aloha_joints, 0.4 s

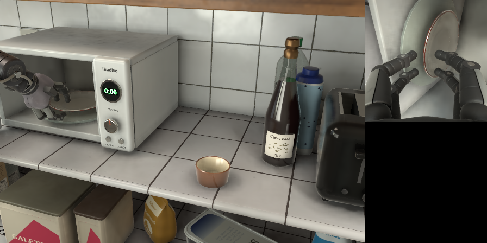R joints -56 34 39 12 -43 -18, 428 628 80, 29 69 -67, 24 62 74, 29, tips 19 -23 146, 18 23 146, -18 23 146, -18 -23 147. Torso joints 724. Camera 678 -406 478, 10 91 -41, 99 -11 1
[-0.980, 0.034, 0.039, 0.215, -0.752, -0.310, 0.23, 0.019, -0.023, 0.146, 0.018, 0.023, 0.146, -0.018, 0.023, 0.146, -0.018, -0.023, 0.147, 0.724]

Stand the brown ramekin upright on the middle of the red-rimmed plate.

[-0.897, 0.017, 0.022, 0.387, -0.733, -0.696, 0.24, 0.019, -0.023, 0.147, 0.018, 0.023, 0.146, -0.018, 0.023, 0.147, -0.018, -0.023, 0.147, 0.724]
